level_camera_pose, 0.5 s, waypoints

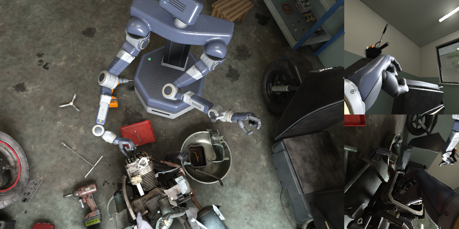R -99 1351 271, 39 43 -81, 90 -1 43, 15, tips 15 32 125, 24 61 125, 7 62 125, -10 40 66, -22 39 59. L 511 964 315, 57 -4 -82, -40 86 -32, 12, tips 18 -28 106, 17 -66 108, 6 -43 74, -10 -40 66, -22 -39 60. Base. Camera 1641, 10 92 37, 99 -11 0
R475838318539543419590499543015t500500500i500500500m500500500r500500500l500500500 L628741329557496418460586468012t500500500i500500500m500500500r500500500l500500500 B500500500

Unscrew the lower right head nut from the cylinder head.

R475838318539543418557419485015t500499500i500501500r500500499 L628741329557496418460586468013m500499499
